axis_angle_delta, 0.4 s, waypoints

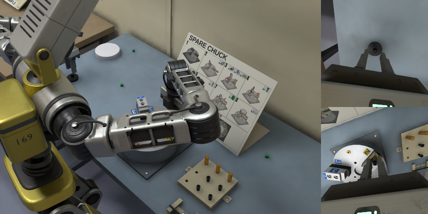R 408 -135 142, 0 0 -100, 6 -100 0, 17. L 272 455 57, 0 0 -100, 16 -99 -1, 34. Base. Camera -145 -853 1032, 41 61 -68, 82 -57 -1

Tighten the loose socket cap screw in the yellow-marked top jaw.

right position: -0.1 -0.3 0.0; rotation: 0.00 0.00 -1.00 30.9; gripper: 0.0
left position: 0.0 0.0 0.0
base: 0.0 0.0 0.0
